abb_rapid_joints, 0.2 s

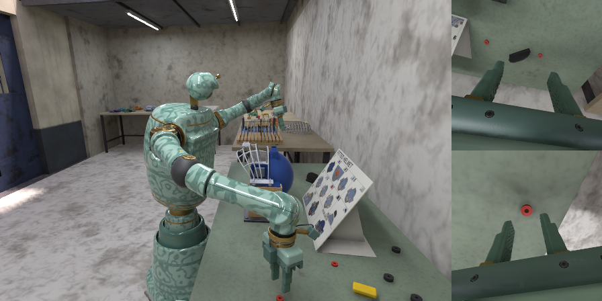R joints 95 48 -95 48 -114 94 -74, 608 -489 821, 0 0 -100, 70 -71 0, 38. L joints 137 71 -96 115 142 -125 102, 462 361 1083, 26 5 -97, -26 97 -1, 63. Torso joints 236. Base. Camera 689 -1061 1327, -36 90 -26, 93 37 -2
T_ROB_R: MoveAbsJ [95.5,48.4,-95.4,47.7,-114.4,94.1,-73.9], vmax, fine, tool0;
T_ROB_R: g_MoveTo 37.8;
T_ROB_L: MoveAbsJ [136.6,71.5,-96.3,115.4,142.3,-125.0,102.3], vmax, fine, tool0;
T_ROB_L: g_MoveTo 62.7;
Set_torso [235.6];
Set_base [0.0,0.0,0.0];

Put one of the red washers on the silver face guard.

T_ROB_R: MoveAbsJ [95.0,48.5,-95.2,47.9,-114.3,93.3,-73.3], vmax, fine, tool0;
Set_base [0.0,-0.1,0.0];
